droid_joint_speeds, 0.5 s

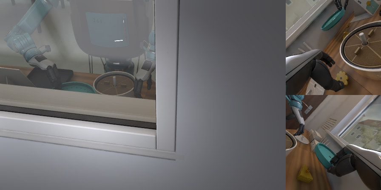R joints 64 31 -39 94 67 -48 -13, 657 -81 164, 32 38 -87, 56 67 50, 2, tips 15 37 125, 21 54 126, 4 56 125. L joints 46 46 -27 119 48 -81 19, 541 231 81, 0 -1 -100, -92 39 -1, 63, tips 15 -8 124, 21 -85 125, 4 -86 125. Torso joints 168. Camera 1743 443 960, -79 -14 -59, -15 99 -3

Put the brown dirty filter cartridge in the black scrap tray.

[0.00, 0.00, 0.00, 0.00, 0.00, 0.00, 0.00, 1.00, 0.000, 0.000, 0.000, 0.000, 0.000, 0.000, 0.000, 0.000, 0.000, 0.36, -0.46, -0.32, 0.36, -0.42, -0.81, 0.80, 0.72, 0.000, -0.033, 0.000, 0.000, 0.026, 0.000, 0.000, 0.030, 0.000, 0.000]
